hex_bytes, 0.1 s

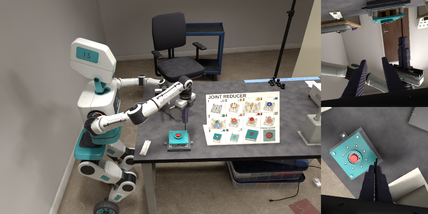R 97 853 1057, 0 100 0, 68 0 73, 3. L -19 828 1199, 3 0 -100, 100 0 3, 36. Base. Camera 990, -3 57 82, 100 6 0

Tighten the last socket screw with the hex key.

7F97FF80180080AAA4FFF800800800800800800B79800800800
